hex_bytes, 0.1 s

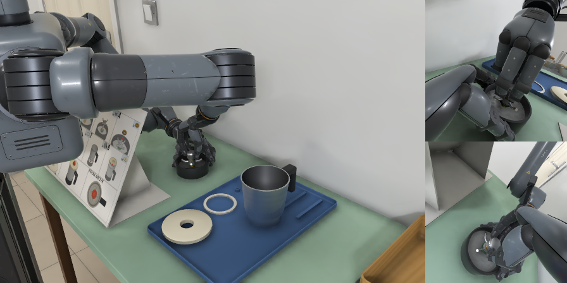R -82 553 1017, 1 100 -1, -68 2 73, 21, tips 16 29 123, 25 67 124, 6 65 124, -13 42 57. L -81 594 1036, 2 55 -83, -99 10 4, 92, tips 16 9 123, 29 -103 125, 6 -96 126, -14 -43 56. Base. Camera 618, -2 45 89, 100 4 0

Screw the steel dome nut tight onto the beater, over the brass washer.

8037F98047F880B87EC2480080080080080080080080F800800800800800800800800800800320800800800800800800800800800800800800800800800
